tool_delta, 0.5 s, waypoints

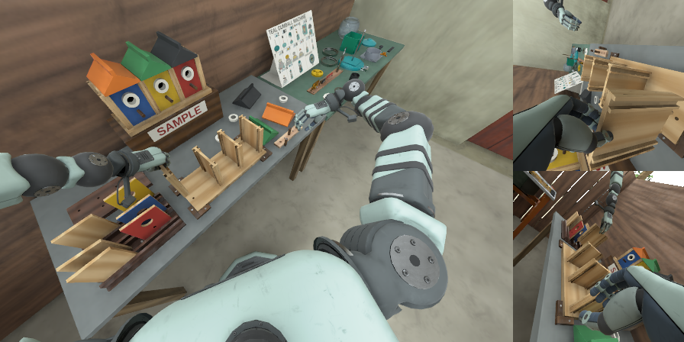R 184 483 501, -34 94 -7, -92 -34 -20, 24, tips 13 21 104, 18 58 106, 3 58 105, -10 58 102. L -306 453 300, -29 90 34, -74 1 -67, 4, tips 14 -34 104, 19 -51 105, 4 -51 105, -9 -32 49. Base. Camera 1446, 0 85 53, 100 0 0

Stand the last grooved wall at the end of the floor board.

R500500500500500500501t500499500i500500500m500500500 L537488527501502505496t502478490i499511496m500509496r500500501 B500500500
